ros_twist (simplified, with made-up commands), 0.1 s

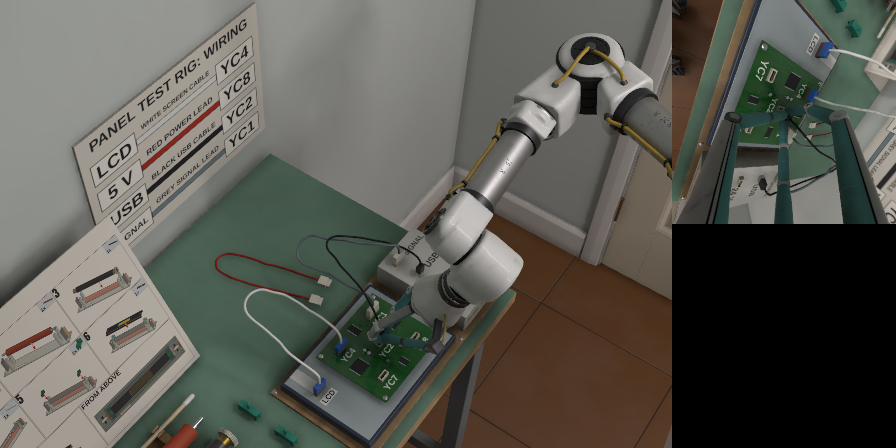R 502 -55 68, 48 7 -87, 86 -21 46, 2, tips 0 0 197, 10 5 199, -10 5 199. Base. Camera 172 761 1437, 29 -56 -78, -89 -46 0

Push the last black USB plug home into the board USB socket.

twist: {linear: {x: 0.000, y: 0.000, z: 0.000}, angular: {x: 0.00, y: 0.00, z: 0.00}}
gripper: {position: 0.031}
thumb: {thumb_x: 0.000, thumb_y: 0.000, thumb_z: 0.000}
index: {index_x: 0.000, index_y: 0.000, index_z: 0.000}
middle: {middle_x: 0.000, middle_y: 0.000, middle_z: 0.000}
cmd_vel: {linear: {x: 0.000, y: 0.000}, angular: {z: 0.00}}
